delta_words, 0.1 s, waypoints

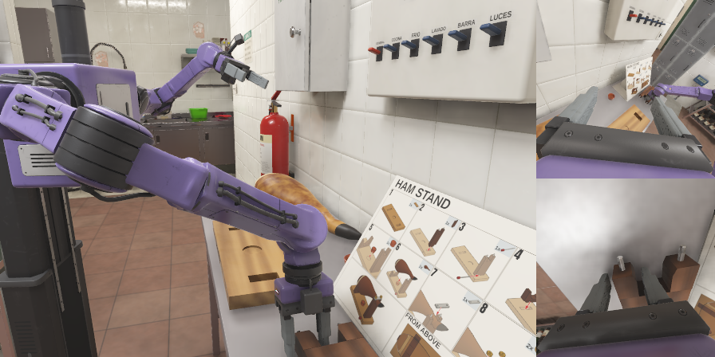R 63 448 535, 5 98 -17, 96 0 26, 54. L -44 -19 1093, 68 38 -63, -60 -20 -77, 94. Base. Camera 469, 0 25 97, 100 1 0

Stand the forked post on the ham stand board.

R right 0 tipaway 0 close 25 L left 1 B500500500
